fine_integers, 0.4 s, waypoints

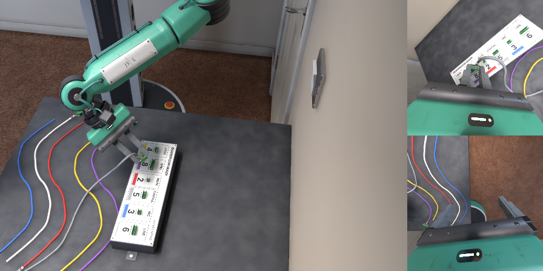R 677 -228 187, 0 0 -100, 0 -100 0, 110. L 688 172 105, 26 60 -75, 52 -74 -42, 19. Camera 1349 291 938, -65 4 -76, 4 100 1
67654,-22836,18652,31413,-3,-27,11000,68775,17248,10523,-24369,-5980,-5654,1880

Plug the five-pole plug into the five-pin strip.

67653,-22827,18638,31408,-4,-15,11000,72867,16980,10029,-23135,-10877,-6985,11
